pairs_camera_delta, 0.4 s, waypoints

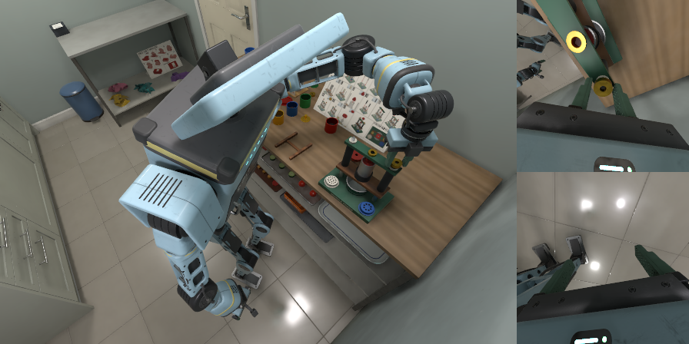R -73 645 1182, 8 60 80, -40 75 -52, 110. L 422 -30 743, 8 60 80, 100 -1 -10, 38. Base. Camera 1716, -8 -60 -80

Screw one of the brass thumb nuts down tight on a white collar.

R: position x=+0 y=+0 z=+0 | L: position x=+0 y=+0 z=+0 rotation rx=+0.0 ry=+0.0 rz=+0.1 grip=-6 | base forward=+0 left=+0 turn_left=+0.0
